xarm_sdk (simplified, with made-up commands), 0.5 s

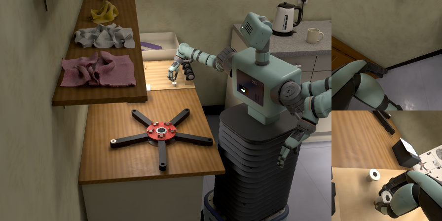R 97 -702 35, 0 -1 -100, 99 17 0, 10, tips 13 27 104, 20 49 105, 5 50 105. L 360 468 312, 0 0 -100, -98 -18 0, 81, tips 13 10 103, 18 -89 104, 3 -90 105. Base. Camera 1225 1076 1123, -44 -72 -54, -86 52 0
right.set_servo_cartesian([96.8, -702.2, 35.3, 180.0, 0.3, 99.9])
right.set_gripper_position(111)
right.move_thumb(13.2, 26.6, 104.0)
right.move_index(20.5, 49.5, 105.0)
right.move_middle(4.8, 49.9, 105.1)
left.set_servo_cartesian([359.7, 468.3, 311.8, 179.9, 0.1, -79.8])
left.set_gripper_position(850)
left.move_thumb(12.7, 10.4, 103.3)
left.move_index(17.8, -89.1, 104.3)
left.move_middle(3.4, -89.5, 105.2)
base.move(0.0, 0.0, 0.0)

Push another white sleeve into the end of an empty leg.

right.set_servo_cartesian([96.6, -702.4, 50.7, 179.9, 0.3, 99.9])
right.set_gripper_position(0)
right.move_thumb(13.8, 36.6, 100.8)
right.move_index(19.3, 43.9, 103.1)
right.move_middle(4.6, 44.4, 102.2)
left.set_servo_cartesian([359.5, 468.5, 311.7, 179.9, 0.1, -79.8])
left.move_thumb(12.7, 10.3, 103.3)
left.move_index(17.8, -89.0, 104.3)
left.move_middle(3.4, -89.5, 105.3)
